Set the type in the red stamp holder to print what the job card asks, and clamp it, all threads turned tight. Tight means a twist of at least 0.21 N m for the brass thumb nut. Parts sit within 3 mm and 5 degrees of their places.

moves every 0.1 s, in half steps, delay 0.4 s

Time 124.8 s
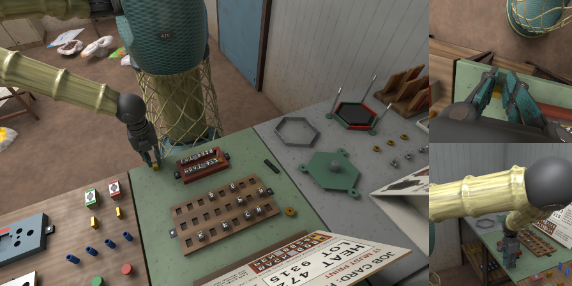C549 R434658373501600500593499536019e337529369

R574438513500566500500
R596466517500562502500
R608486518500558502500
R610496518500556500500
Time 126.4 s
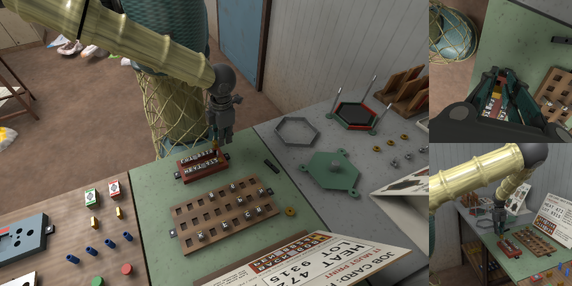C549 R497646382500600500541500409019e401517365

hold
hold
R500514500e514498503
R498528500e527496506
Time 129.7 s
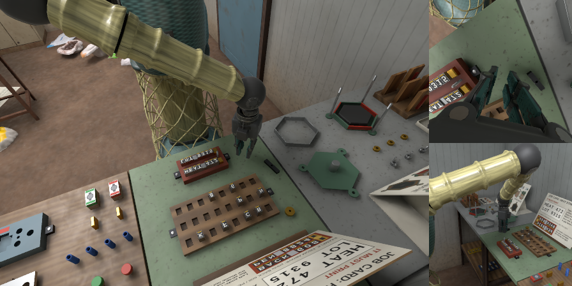C549 R518651373500600500595500469022e417525365

R546518480500440500500
R523514490498464500500
R508506497498484498500
R502500500498494498500
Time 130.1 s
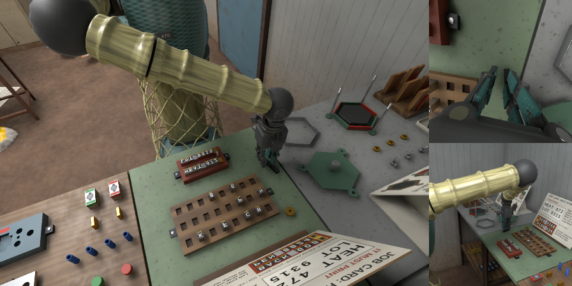C549 R535655366500600500593500536022e427540364

hold
hold
hold
R498482498500488500500
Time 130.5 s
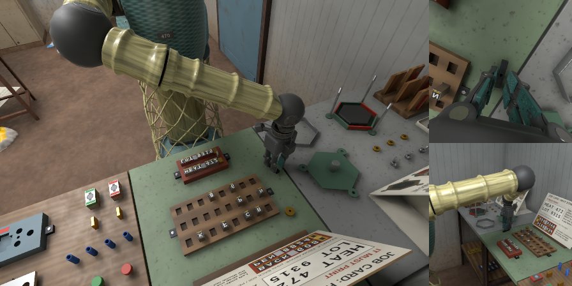C549 R539657364500600500582500557022e431547364

R495460494500474500500
R493434493500456500500
R491416493500442500500
R489406493500434500500
R488410497502432502540
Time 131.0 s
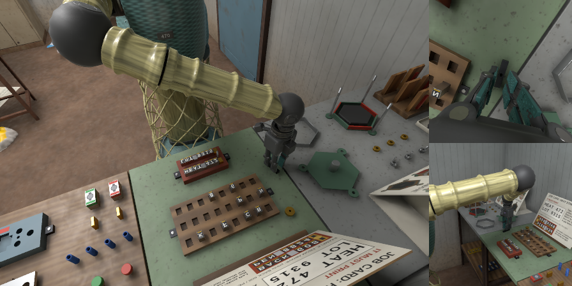C549 R539656364500600499580500560022e431546364

R485440509502440502540
R482474520500446502540
R484522520500442502534
R489562509502436500500
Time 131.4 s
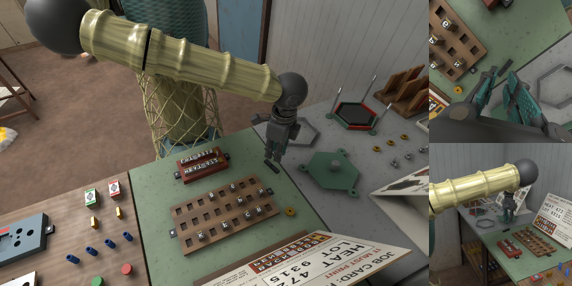C549 R537638362501600499549501587022e424538363

R496588496502434500500
R501592490500434500500
R503586492500440500500
R503574494500450500500
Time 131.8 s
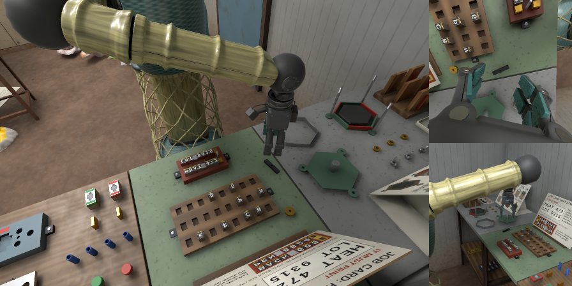C549 R534632365500600499505501600077e419537362

R503548494500466500500
R502526498500482500500
R502510500
hold
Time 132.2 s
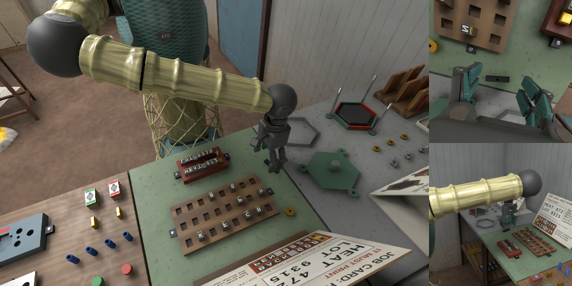C549 R533652363500600500457500590080e421551360

hold
hold
hold
R500498496500498500500
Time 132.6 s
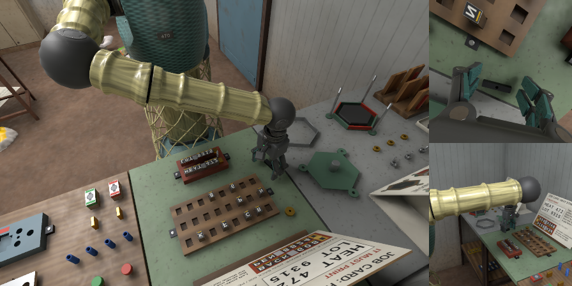C549 R534659362500600500442500582080e422556360

R499500494
R500508496
R500516500
R500516502
R500512500498500500470
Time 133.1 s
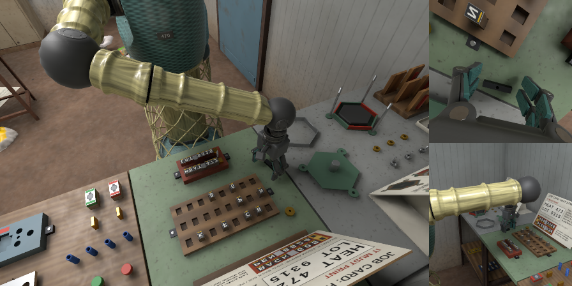C549 R534659362500600500442500581080e422556360

R500506500
hold
hold
hold
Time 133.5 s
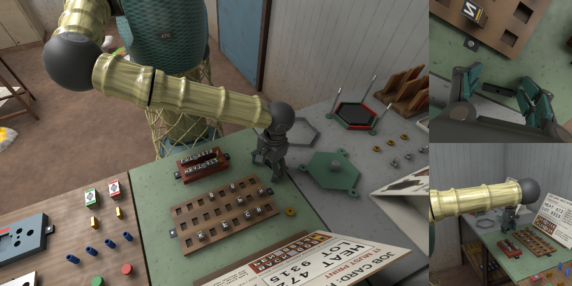C549 R534662361500600500442500581080e423558360

hold
hold
hold
R500496500500502498500
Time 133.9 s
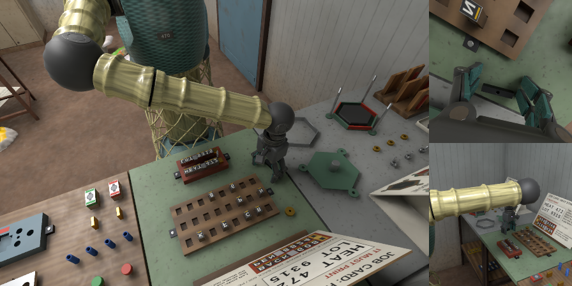C549 R534662361500600499442501581070e423558360

R498482502500510498500
R498462504500524500500
R497444508500552500500
R495432514502580500500
R491430517502590500500
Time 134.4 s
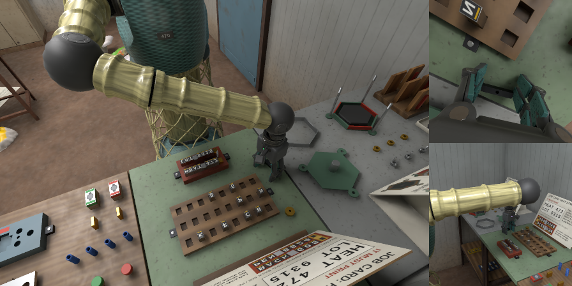C549 R534662361501600499442501582063e423558360

R486436519500592500500
R476448522500594500500
R468460523502596500500
R458474524502596500500
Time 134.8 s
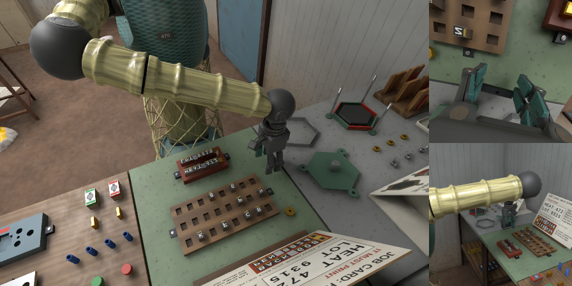C549 R533651363501600499478501597063e421549360

R448486523500596500500
R442494523500596500500
R440498523502594500500
R442498521502594500500
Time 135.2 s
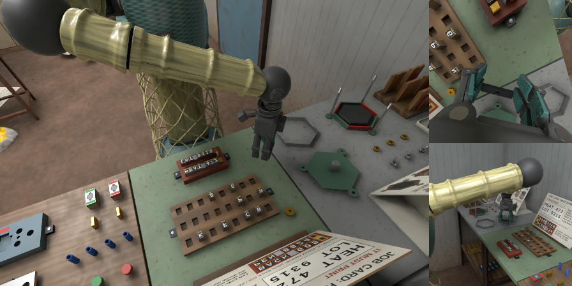C549 R528639368501600499547500588063e416537361

R441498517502596502500
R443500513502596502500
R447502511500594500500
R450510506500594500500
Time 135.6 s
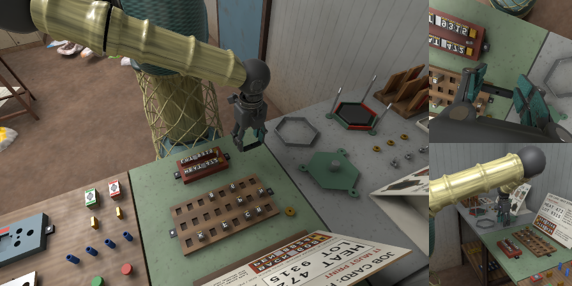C549 R516638373501600499594499534063e408526363

R458520502500594502500e491476509
R474530496500586502500
R487536493500576500500
R495528494500550500500
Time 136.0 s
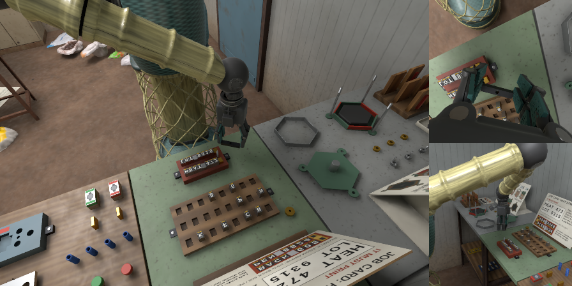C549 R503638376501600499593499462063e402516365

R500518498500528500500
hold
R500502500
hold
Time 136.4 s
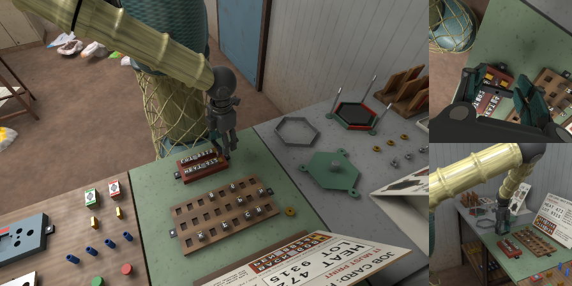C549 R497644376500600500550499414063e402513367

hold
hold
R500504500
R500512500
R500516500
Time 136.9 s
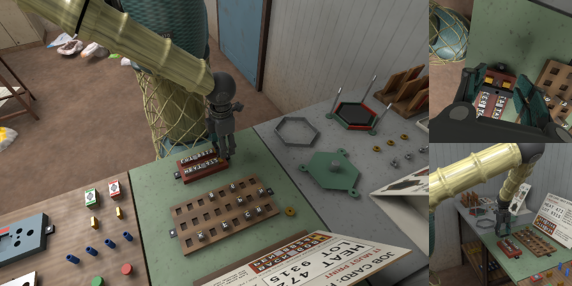C549 R497647376501600500539499408063e404513367

R500514500
R500508502
hold
hold
hold
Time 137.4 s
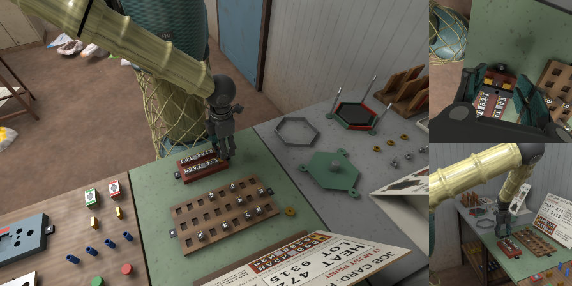C549 R497649375500600500539500408063e405514366

R500508500
R500516500
R500516500
R500510500
R500506500
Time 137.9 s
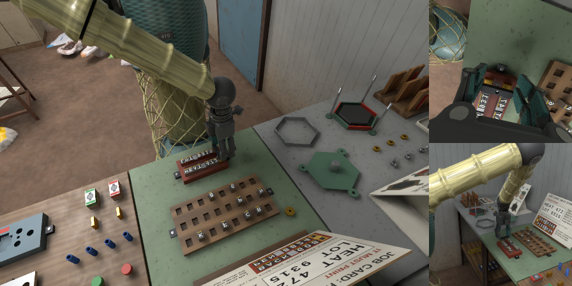C549 R497650376500600500539499408063e405515366

hold
hold
hold
R500500502500502500510
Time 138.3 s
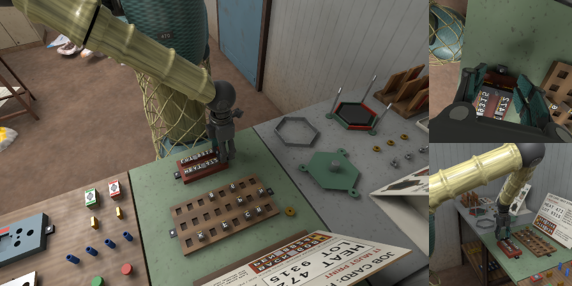C549 R497653375501600500539500408063e406517365

R500500502500502500509
hold
hold
R500488500
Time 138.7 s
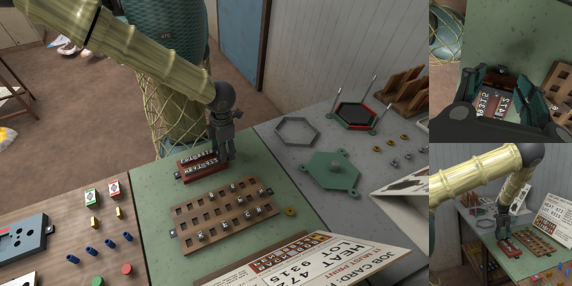C549 R497654375501600500539500408063e407517365

R500468500
R504454496500490500500
R511452489500474500500
R528464471500452500472
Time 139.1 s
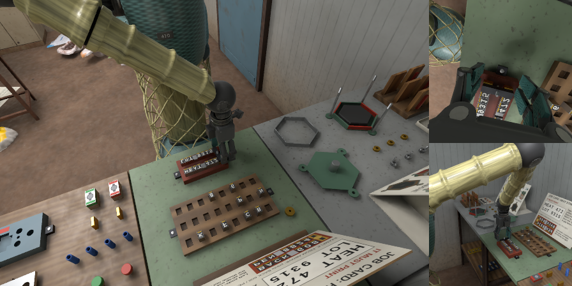C549 R497654376500600500539500408072e407517365

R548480450500430500500
R561492436500418502500
R564498432500416500500
R566500430498416500500
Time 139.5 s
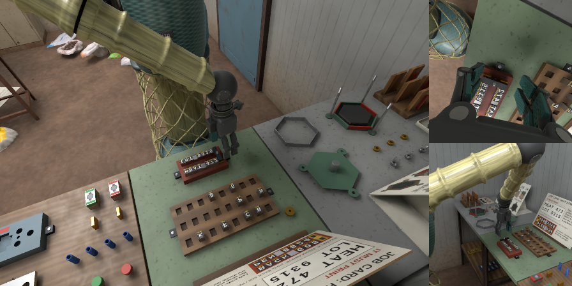C549 R499644374501600499551499414072e403513366

R564502428498416500500
R566502430498414500500
R566502432500418498500
R564500432500420498500
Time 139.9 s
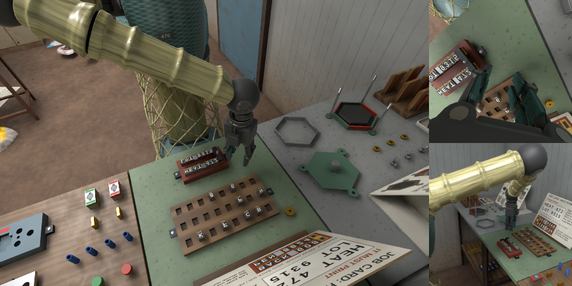C549 R511642360500600500591500460044e406524363

R562500432498420498500
R562500434496420498500e551562503
R561504438498420500500e551568507
R553518445498420500500
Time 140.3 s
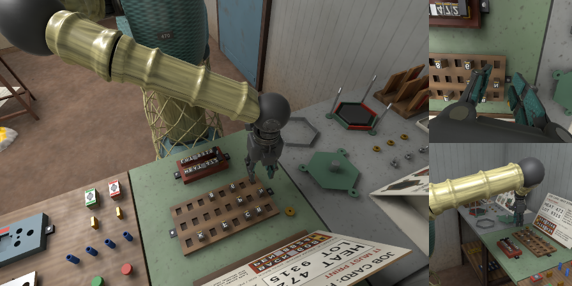C549 R526642344500600501597500522044e414537361

R546530452498418498500e551562513
R533548465498418498500e539570511
R522558478498424498500
R509550489498444498500
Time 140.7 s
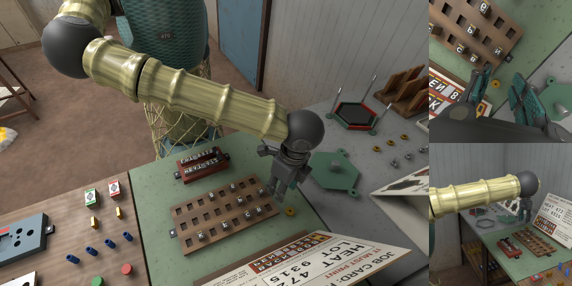C549 R539642330500600501567500574044e426551362

R504532500498468500500
R502512500496486500500
hold
hold
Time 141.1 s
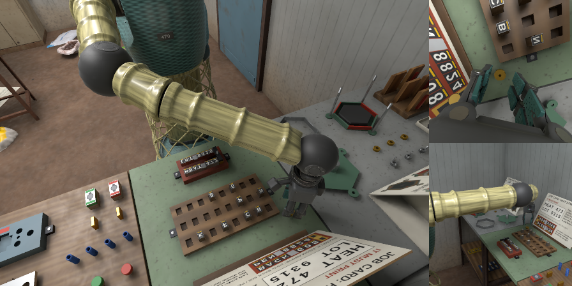C549 R545653323500600501515499599044e435566364

hold
hold
R496504502
R494510501
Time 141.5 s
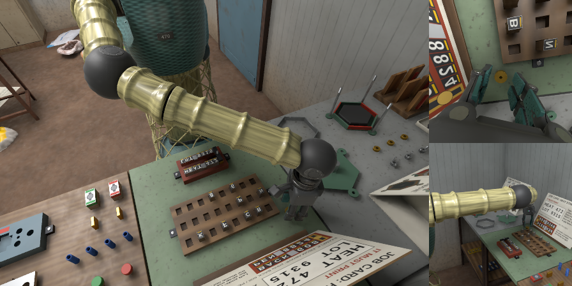C549 R545656323500600499505501600044e436568365

R494518501
R498520500
R500520500
R500514500500500500467
R500508500
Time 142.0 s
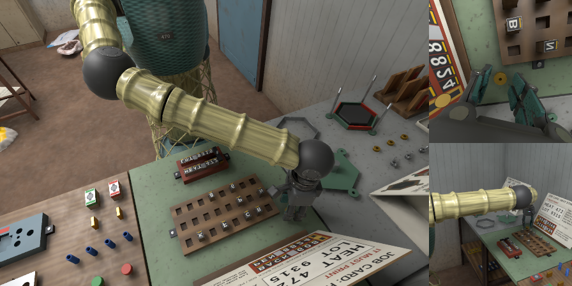C549 R545657323500600499505501600044e436569365

hold
hold
R500496500500498500500
R500476500500494500500
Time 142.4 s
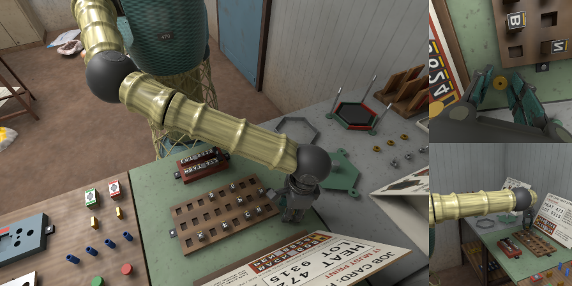C549 R544661323500600499505501600030e436571365

R498452502500482500500
R493424509500454500500
R482408518502426500500
R459426540502412502500
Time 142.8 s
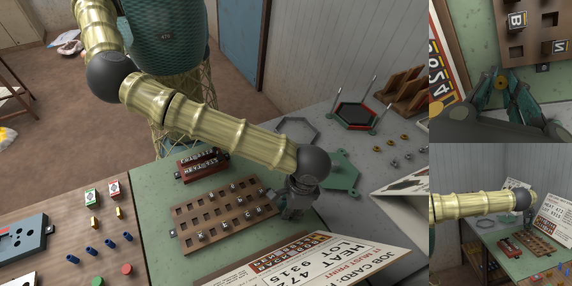C549 R544661323500600499504501600023e436571365

R437456560502408502500
R426480571502412502500
R420492575502418502500
R419500580502422502500
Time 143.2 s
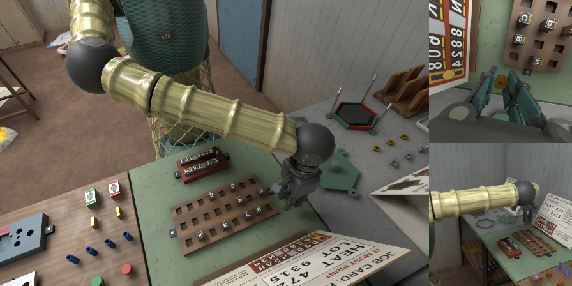C549 R541644326501600499463501593023e430562363

R417500580504422502500
R419500578504422502500
R419500578502420502500
R421500579502422502500
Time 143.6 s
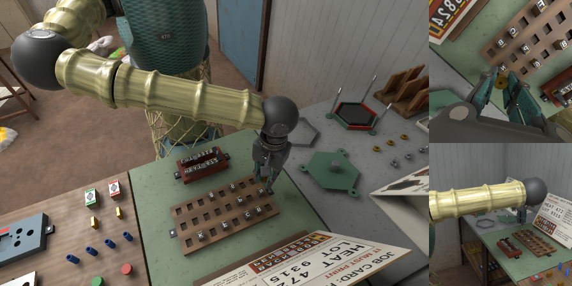C549 R525640342501600498414502551023e411555357

R421502579502420504500e432498498
R426512573502420504500e442506499
R437520560502426502500e452510500
R461524538502446502500
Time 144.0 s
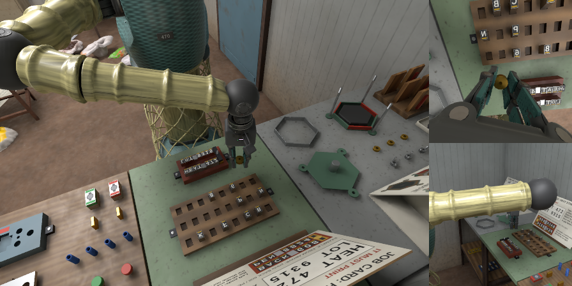C549 R507640359502600499400501494023e392552355

R485522515500470502500
R499514506
R502504502500496500500
hold
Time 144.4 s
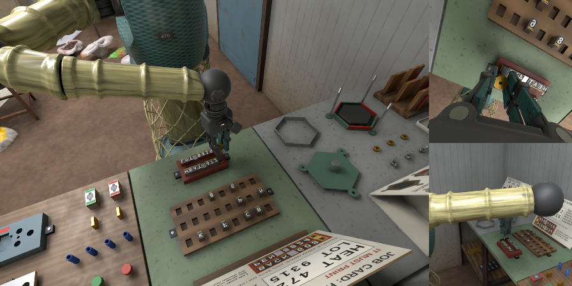C549 R492643373501600499419500442023e379552355

hold
hold
hold
R498504502
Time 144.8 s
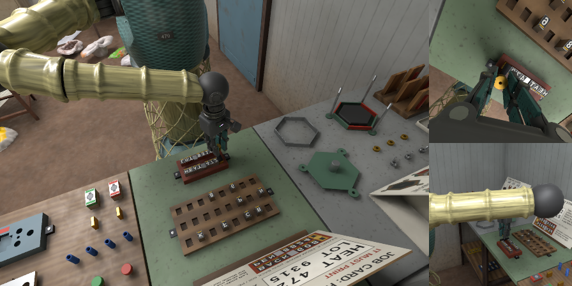C549 R492646374500600499425500434023e378553355

R498506502
R498508500
R500510500
R500512500
R502512500
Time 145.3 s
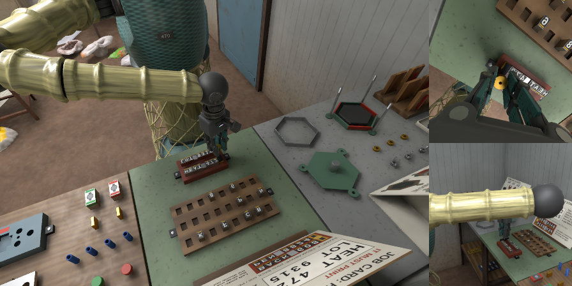C549 R491646374500600499425500434023e378553355

R502514500
hold
hold
R500506500
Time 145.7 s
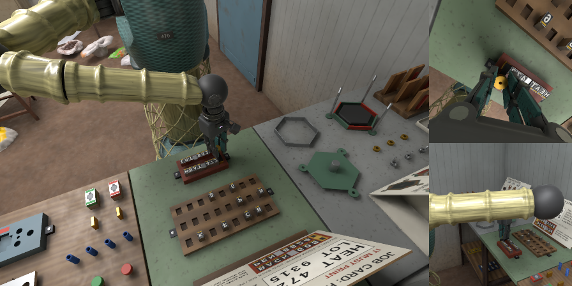C549 R491647374500600499425500434023e378554355

R500498500
R500492500
R502488500
R502490502
R500494502
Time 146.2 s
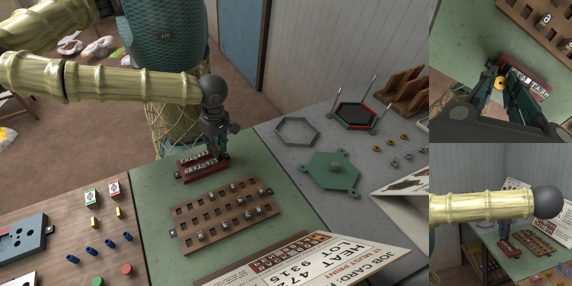C549 R491647374500600499425500434023e378554355

R500498500
hold
hold
R500508500
